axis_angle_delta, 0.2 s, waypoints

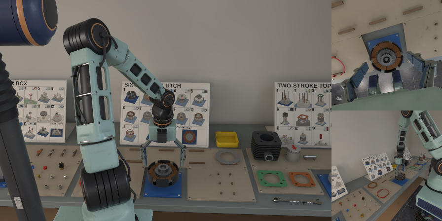R 399 -112 97, 1 0 -100, 1 -100 0, 127. Base. Camera -544 -196 824, 88 7 -47, 7 -100 -2

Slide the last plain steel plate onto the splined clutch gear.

position: 4.0 -5.8 0.1; rotation: -0.43 0.36 0.83 0.5; gripper: 12.6
base: 0.0 0.0 0.0
